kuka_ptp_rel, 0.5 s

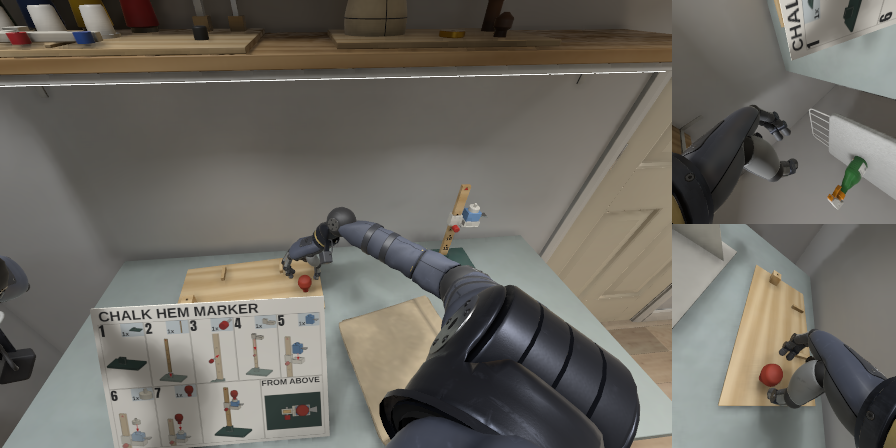R joints 15 49 -11 83 -109 60 145, 537 -413 830, 0 0 -100, 85 52 0, 56, tips 15 11 125, 24 82 125, 7 82 125, -10 40 66, -22 39 59. L joints 76 20 -69 99 23 -97 -26, 640 110 1128, 58 73 -37, -58 69 43, 38, tips 15 -20 125, 24 -73 125, 6 -73 125, -10 -40 66, -22 -39 59. Torso joints 733. Base. Head -49 39. Camera 107 -65 1455, 51 -58 -63, -75 -66 0

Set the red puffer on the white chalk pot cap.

R: PTP_REL {A1 -0.12, A2 -1.68, A3 -0.92, A4 -3.08, A5 0.17, A6 -1.90, A7 -3.18}
R: GRIP(55.4)
L: GRIP(38.6)
